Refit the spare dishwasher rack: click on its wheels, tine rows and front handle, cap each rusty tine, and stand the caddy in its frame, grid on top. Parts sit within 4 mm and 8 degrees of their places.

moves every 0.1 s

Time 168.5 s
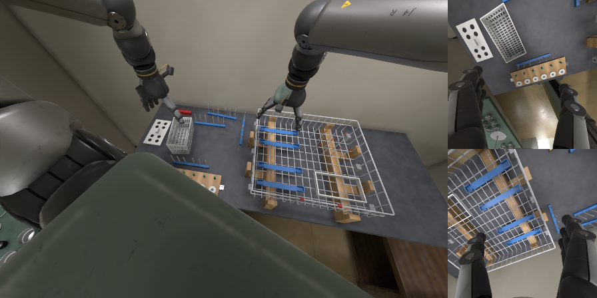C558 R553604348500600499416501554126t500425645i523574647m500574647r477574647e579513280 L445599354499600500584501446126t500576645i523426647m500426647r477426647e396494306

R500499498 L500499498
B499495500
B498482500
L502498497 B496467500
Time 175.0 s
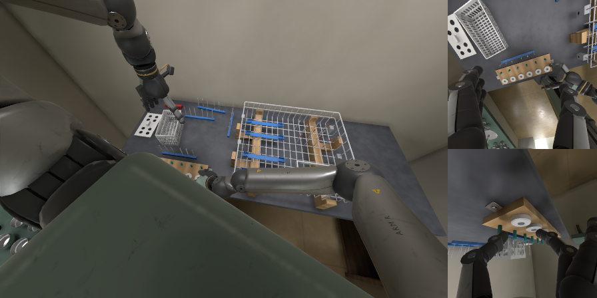C558 R470671317448574544435500424045t500467645i523602630m500530647r477602630e578586280 L445599355499600500584501446126t500576645i523426647m500426647r477426647e396494306

R501516499t500505499i500499501m500493499r500499501
R500507498t500501500i500501499m500500501r500501499
Rt500504500m500496500
Rt500504500m500496500
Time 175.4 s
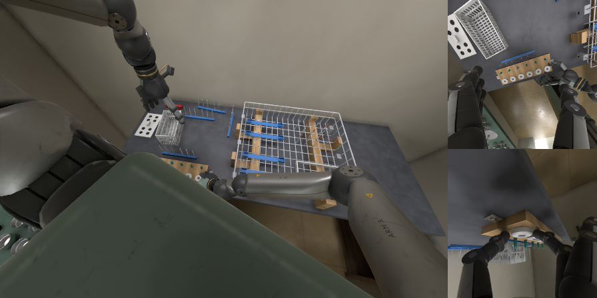C558 R470676317448573544436501424039t500469645i523600631m500526646r477600631e577588279 L445600355499600500584501446126t500576645i523426647m500426647r477426647e396494307

R501501498m500495500
Rt500505500i500502498m500501500r500502498
Rm500501500
Rt500505500
Rt500505500
Rt500505500
Rt500505500
R499501497499500500500t500503499m500495499
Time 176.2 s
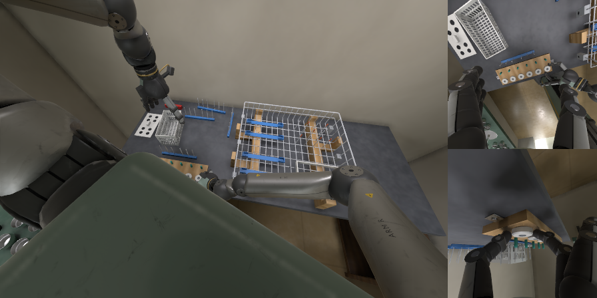C558 R470676317448573545435501424036t500472645i523600632m500526647r477600632e577588279 L445600355499600500584501446126t500576645i523426647m500426647r477426647e396494307

Rt500508498i500500499m500488497r500500499
Rt500513496i500497503m500481494r500497503
Rt500514496i500494505m500481494r500494505
Rt500515496i500494505r500494505
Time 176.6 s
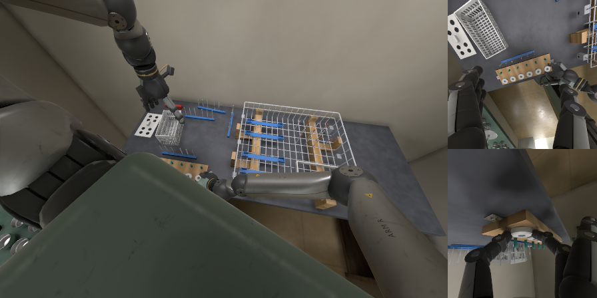C558 R470676317449573544435501424032t500473645i523597634m500523646r477597634e577588279 L445600355499600500584501446126t500576645i523426647m500426647r477426647e396494307

Rt500514496i500494504r500494504
Ri500495504r500495504
Ri500496502r500496502
Ri500495503m500483495r500495503
Rt500511497m500486496
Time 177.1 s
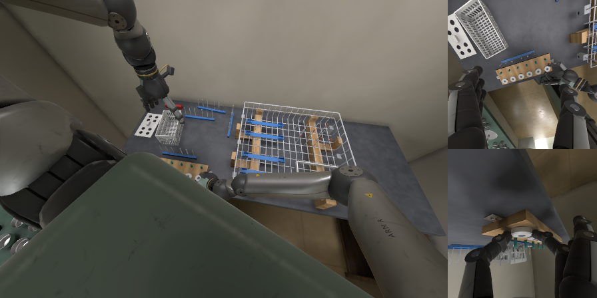C558 R470676317449573544435501424032t500473645i523588640m500523646r477588640e577588279 L445600355499600500584501446126t500576645i523426647m500426647r477426647e396494307

R501499498t500510497i500494503m500487496r500494503
R500496498t500509498m500488497
R500491498i500496502m500489497r500496502
R500486498t500506499i500496502m500493499r500496502
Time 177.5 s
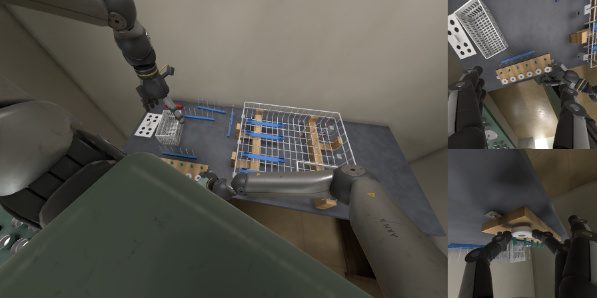C558 R470673316448574544436500424032t500473645i523582643m500524646r477582643e578588279 L445600355499600500584501446126t500576645i523426647m500426647r477426647e396494307

R501483499t500504499i500499500m500496499r500499500
R502476498i500504498r500504498
R504468496i500507496r500507496e509483505
R508457493i500507496r500507496e514475506
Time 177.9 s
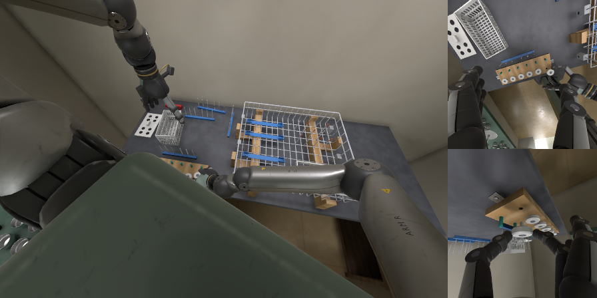C558 R472661315448574544435500424034t500474645i523586641m500525647r477586641e581582281 L445599354499600500584501446126t500576645i523426647m500426647r477426647e396494307

R515448492500501501500e521471503
R528449491498503503500i500504498m500494498r500504498e533471495
R542455490495506505500i500502499m500493498r500502499e544473485
R552462490492510508500t500505499i500499500m500492498r500499500e552479473
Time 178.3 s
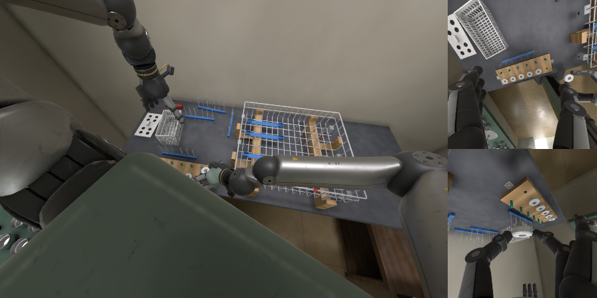C558 R486640312447573544431493428033t500474645i523590639m500525647r477590639e595570278 L445599355499600500584501446126t500576645i523426647m500426647r477426647e397494306

R556469491491513510500i500497502m500491498r500497502e555483464
R559474493490515511500t500506498i500495503m500490497r500495503e555482457
R559477494489514511500t500507498i500494503m500489497r500494503
R560480494489514510500i500494503r500494503
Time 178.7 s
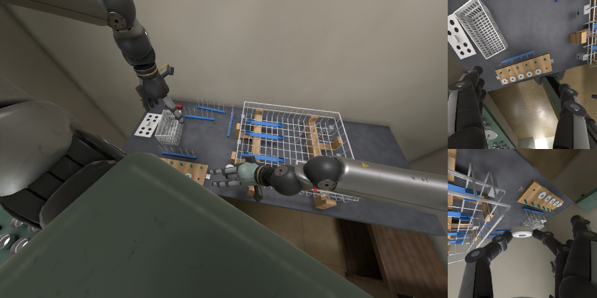C558 R511629309446571544420471448033t500474645i523584642m500524646r477584642e619562259 L445599355499600500584501446126t500576645i523426647m500426647r477426647e396494306

R561483493490514510500i500495503r500495503
R562486492490514511500i500496502r500496502e536487434
R563489491490514511500e529486433
R564491490489513511500t500506499m500491498
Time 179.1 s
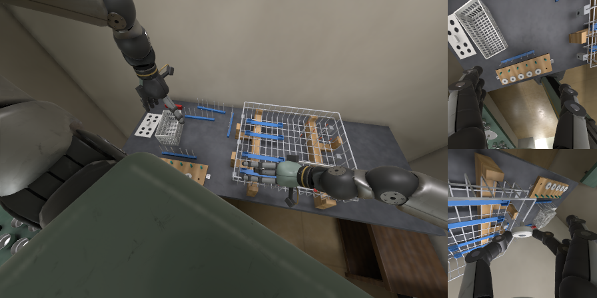C558 R538623306444569545417451472033t500474645i523579644m500524646r477579644e635556231 L445599355499600500584501446126t500576645i523426647m500426647r477426647e396494307

R564494488489513511500t500505499i500501499m500492498r500501499
R563495488489513510500i500503499m500491498r500503499
R563497488489514510500m500492498
R562499488489513510500t500506499i500502499m500491498r500502499
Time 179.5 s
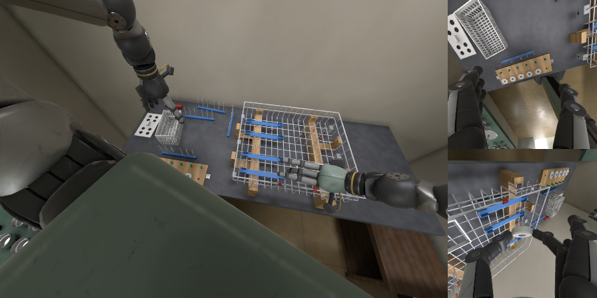C558 R566622301442567546424435499033t500473645i523582643m500524647r477582643e639553204 L445599355499600500584501446126t500576645i523426647m500426647r477426647e396494307

R563500488488513511500t500505499m500492498e498495464
R564500489488513511500t500506499m500491498e497494472
R562501490489513510500t500507498m500490497e498497480
R562501490489513510500t500506499i500499501m500491498r500499501e497497486
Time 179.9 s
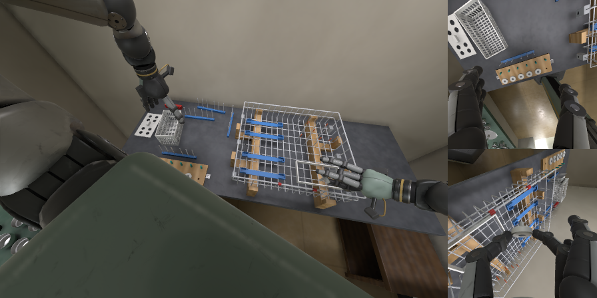C558 R594622296440565546438425525033t500474645i523582643m500524647r477582643e637551190 L445599355499600500584501446126t500576645i523426647m500426647r477426647e396494307

R563500490488513511500t500504499i500501500m500494499r500501500e499497494
R562500490488512511500i500504498m500495499r500504498
R563501490488512510500i500506497r500506497
R563504490487512510500i500506496m500494498r500506496
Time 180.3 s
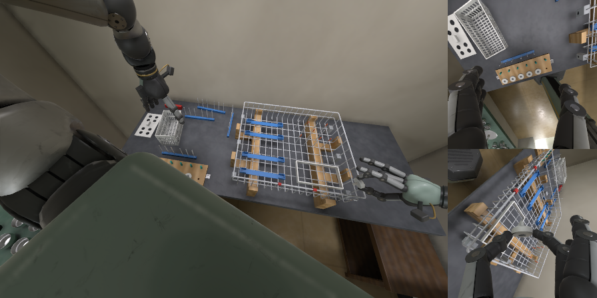C558 R622622292438563546458423549033t500473645i523586641m500525647r477586641e637551190 L445599355499600500584501446126t500576645i523426647m500426647r477426647e396494307

R561506491487512511500i500504498m500493498r500504498
R559512491488512510500t500505499i500500499m500492498r500500499
R556519491488512510500t500506498i500497501m500490497r500497501
R547531492487511510500t500507498i500496502m500489497r500496502e500507554
